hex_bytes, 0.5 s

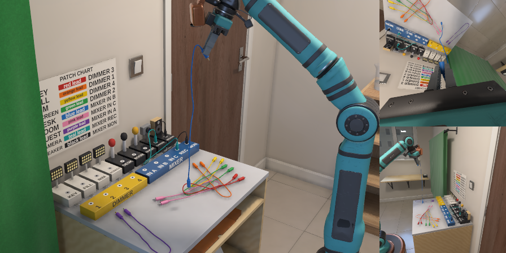R 60 374 1416, -41 91 -6, 12 -1 -99, 11. Camera 949, 1 41 91, 100 -2 0

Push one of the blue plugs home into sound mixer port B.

800800800800800800FFF
